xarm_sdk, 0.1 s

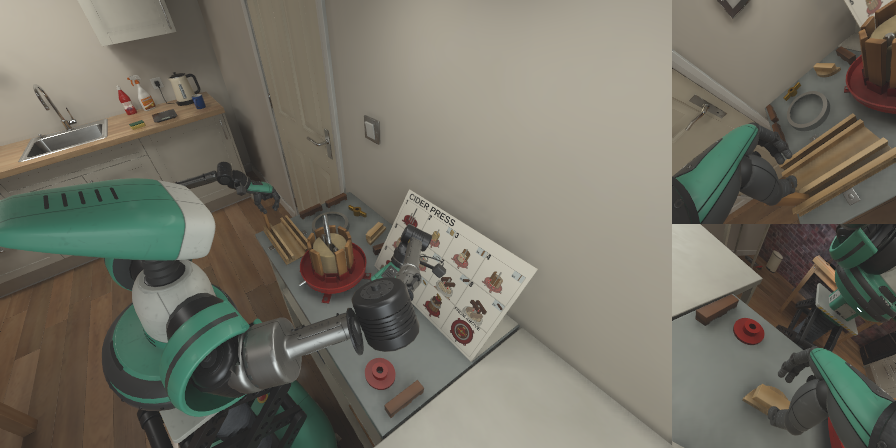R 465 -253 75, 0 0 -100, -98 19 0, 44, tips 15 18 124, 24 76 125, 6 76 125, -10 40 66, -21 38 59. L 467 328 152, 1 0 -100, -97 23 -1, 24, tips 15 -27 124, 24 -66 125, 7 -66 125, -10 -40 66, -22 -39 59. Base. Camera 59 -579 831, 48 60 -64, 72 -69 -11
right.set_servo_cartesian([464.5, -253.1, 74.7, 179.9, -0.3, -101.2])
right.set_gripper_position(387)
right.move_thumb(15.0, 17.7, 124.2)
right.move_index(23.6, 76.5, 125.5)
right.move_middle(6.4, 76.5, 125.4)
right.move_ring(-10.1, 40.0, 65.7)
right.move_little(-21.0, 38.5, 59.2)
left.set_servo_cartesian([467.3, 328.0, 151.8, -179.6, 0.3, -103.2])
left.set_gripper_position(208)
left.move_thumb(14.8, -27.5, 124.2)
left.move_index(23.8, -66.1, 125.2)
left.move_middle(6.7, -65.8, 125.3)
left.move_ring(-9.5, -40.2, 65.7)
left.move_little(-21.6, -39.0, 59.3)
base.move(0.0, 0.0, 0.0)

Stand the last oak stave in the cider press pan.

right.set_servo_cartesian([464.5, -253.1, 74.6, 179.9, -0.3, -101.2])
right.move_thumb(15.1, 17.3, 124.1)
right.move_index(23.6, 76.6, 125.5)
right.move_middle(6.4, 76.6, 125.4)
right.move_ring(-10.1, 39.7, 65.0)
right.move_little(-20.6, 38.6, 59.3)
left.set_servo_cartesian([465.4, 377.3, 142.4, -180.1, 0.2, -103.2])
left.set_gripper_position(181)
left.move_thumb(14.8, -30.5, 124.2)
left.move_index(23.8, -64.1, 125.2)
left.move_middle(6.7, -62.8, 125.3)
left.move_ring(-9.5, -40.1, 65.3)
left.move_little(-21.5, -38.7, 59.1)
base.move(-0.1, -0.1, 0.0)
